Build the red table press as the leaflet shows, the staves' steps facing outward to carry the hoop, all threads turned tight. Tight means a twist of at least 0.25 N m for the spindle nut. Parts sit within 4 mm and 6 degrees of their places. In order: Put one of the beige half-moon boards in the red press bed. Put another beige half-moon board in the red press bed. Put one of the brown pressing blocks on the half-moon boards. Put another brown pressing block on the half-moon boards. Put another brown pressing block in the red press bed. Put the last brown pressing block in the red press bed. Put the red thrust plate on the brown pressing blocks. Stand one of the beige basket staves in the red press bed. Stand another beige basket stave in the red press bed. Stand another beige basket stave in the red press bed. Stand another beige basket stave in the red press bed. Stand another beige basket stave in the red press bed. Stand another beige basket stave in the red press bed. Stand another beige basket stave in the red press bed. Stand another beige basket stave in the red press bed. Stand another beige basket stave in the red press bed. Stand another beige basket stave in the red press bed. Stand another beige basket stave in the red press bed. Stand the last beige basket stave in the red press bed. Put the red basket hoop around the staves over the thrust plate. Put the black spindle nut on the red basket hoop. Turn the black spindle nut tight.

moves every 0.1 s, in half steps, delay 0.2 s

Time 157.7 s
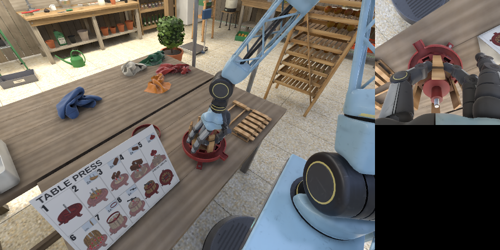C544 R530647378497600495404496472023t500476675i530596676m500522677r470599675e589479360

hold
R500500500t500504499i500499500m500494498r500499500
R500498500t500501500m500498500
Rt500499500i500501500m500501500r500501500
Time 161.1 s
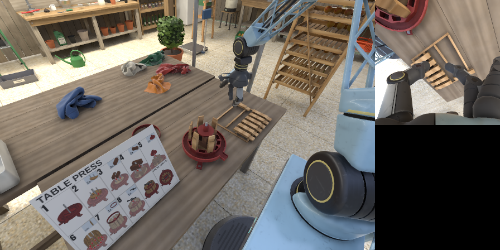C544 R567637446500600499502501600035t500469676i530625657m500528678r470625657e598487372

R575554591505564496500e502556561
R576554589506552497500e505560560
R577558587506540497500
R573564582506530497500
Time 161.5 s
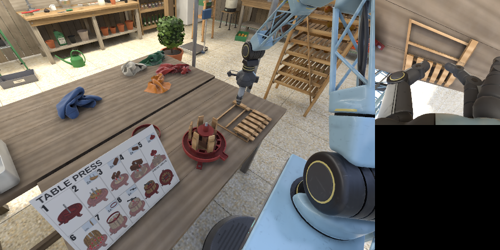C544 R584648466501600500552500585035t500469676i530625657m500528678r470625657e599500386

R557570566505518496500
R542570544505510496500
R519554522
R506538506
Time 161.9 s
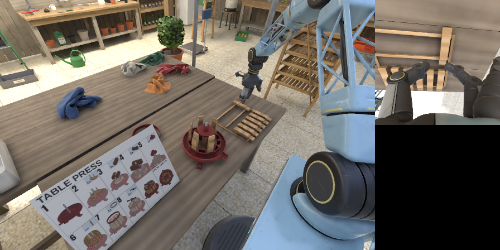C544 R598662482502600502568497573035t500469676i530625657m500528678r470625657e601515398

R499520497
R499510497
hold
hold
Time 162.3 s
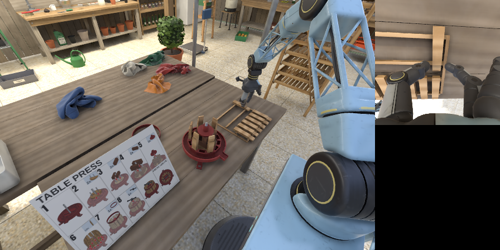C544 R600669484503600503569496572035t500469676i530625657m500528678r470625657e601518400

hold
R500514500
R502526501
R502532501
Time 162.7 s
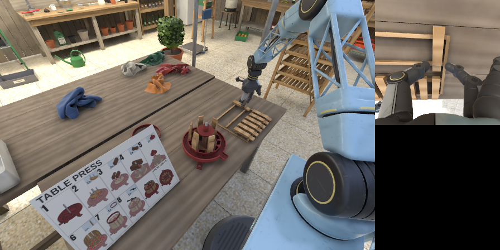C544 R600670484503600503569495573035t500469676i530625657m500528678r470625657e601519400

R500528500
R499522497
R500512500
R501506498
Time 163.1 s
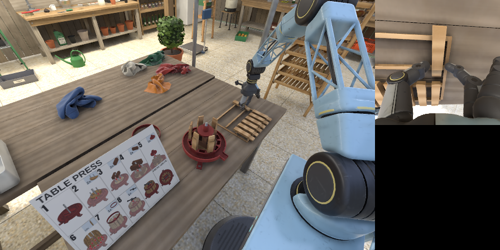C544 R600676484503600503569495573035t500469676i530625657m500528678r470625657e601522403

hold
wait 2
Rt500504500m500498500
Rt500505500m500496500
Rt500505500
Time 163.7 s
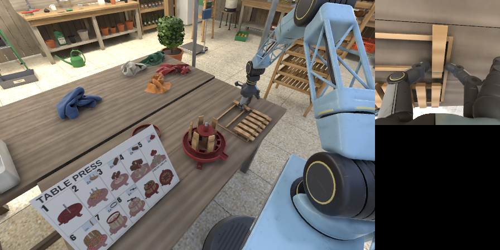C544 R600677484503600503569495573033t500471676i530625657m500527678r470625657e601523403

Rt500505500m500496500
Rt500505500m500496500
Rm500496500
Rt500501500i500499501m500499500r500499501
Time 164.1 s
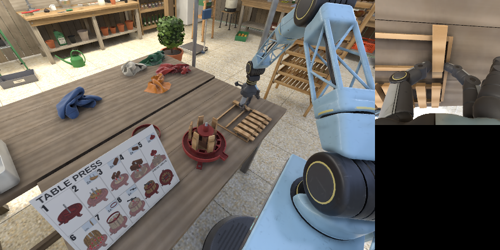C544 R600677484503600503569495573024t500476676i530625657m500524678r470625657e601523403

Ri500497502r500497502
R499490502504500505500t500500499r500497503e523492492
R498470503509500512500i500497502r500497502
R494452506517498519500r500498502
R487440511522498522500i500499501
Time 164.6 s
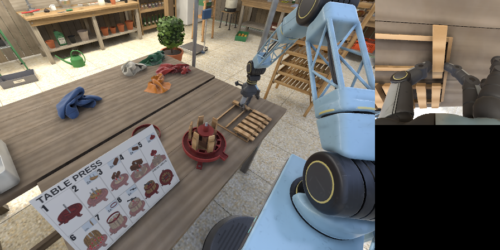C544 R600673484498600508569495572025t500475676i530621659m500524678r470621660e605520401

R482438515521498523500t500501500
R479442520518498521500
R479452520514500517500
R480462519507500508500r500501499
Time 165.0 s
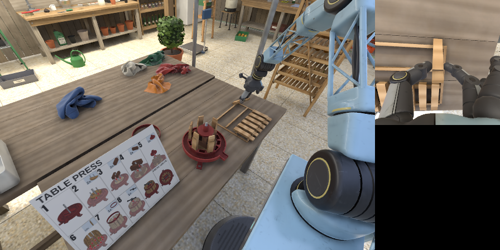C544 R596662488484596521568495573025t500475676i530621660m500524678r470621660e618512393

R486464508501496503500
R489460496497488498500m500498499
R487460474492466493500r500499501
R477462448487438486500
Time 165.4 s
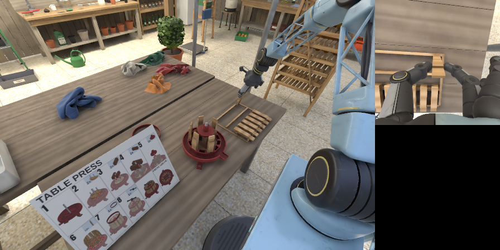C544 R593653489481596522566496575025t500475676i530621660m500524678r470621660e620509389

R468466427487416479500r500499501e499476481
R459468413489404475500m500499500r500501499
R456472402491398475500
R451474395496396479500
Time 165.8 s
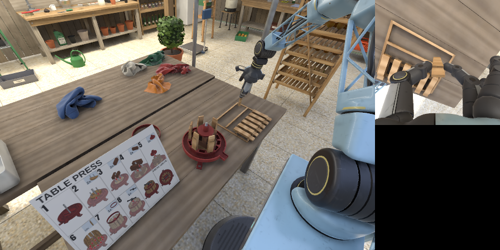C544 R586646474487599505513496599025t500475676i530621660m500524678r470621661e619503385

R450474389500396484500r500499500e485452453
R451472383501398489500e496450445
R454474378499398493500r500499501e507452439
R459476374499398497500e516456438
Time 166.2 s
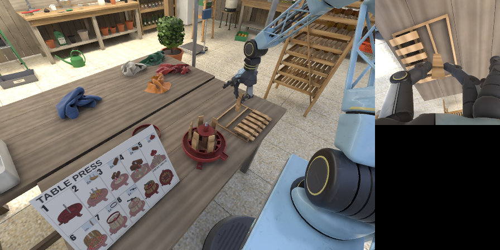C544 R576640451499600501439498579025t500475676i530620660m500524678r470620660e615492374

R464478372498398499500e522462437
R467478376497398501500e525466439
R465482382497396501500e526474446
R463486390497396501500e526482457
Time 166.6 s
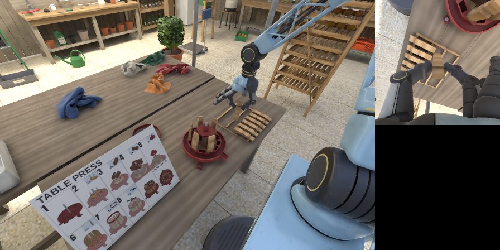C544 R568635424500600501401500514025t500475676i530620660m500524678r470620661e619483360

R455490404496398503500e527494476
R446494417496398503500e531508499
R435498431496398503500e530522524
R430504445494400503500e524536548
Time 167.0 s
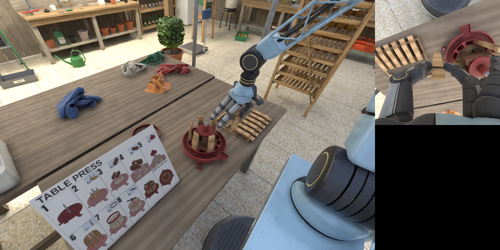C544 R558632402499600500420500440025t500475676i530620660m500524678r470620661e624480354

R436512459494416503500e515544559
R448520473496438503500e506542559
R467522486497462501500e499534547
R483524493e494522531
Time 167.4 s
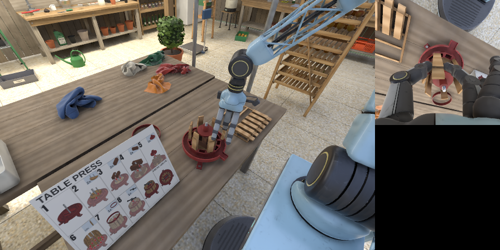C544 R545634393499600497472497404025t500475676i530620660m500524678r470620661e626488364

R497520498499498502500e495512518
R501512498
hold
hold
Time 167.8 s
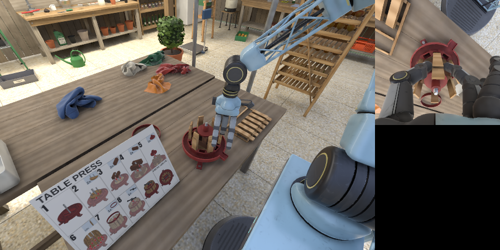C544 R543639392499600496478496402025t500475676i530620660m500524678r470620661e625491369

hold
hold
Rt500504499i500498502m500494498r500499501
Rt500506498i500494505m500491497r500495504
Ri500492506m500491497r500492506
